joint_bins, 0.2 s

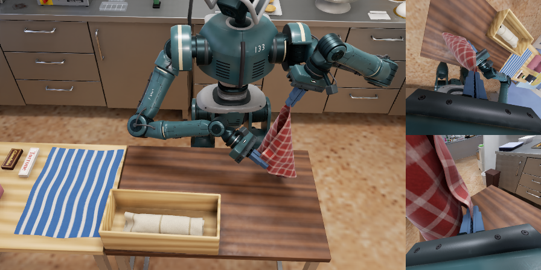R joints 38 31 -66 123 -160 44 28, 414 66 156, 52 75 -40, 83 -55 4, 2. L joints 100 43 -61 106 -62 101 -98, 379 120 410, -1 -37 -93, 14 -92 36, 1. Torso joints 472. Base. Camera 1246 -200 1171, -69 4 -72, 5 100 1

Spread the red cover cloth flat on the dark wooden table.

172 139 126 141 180 178 107 12 119 140 127 132 111 125 83 1 128 128 128 128
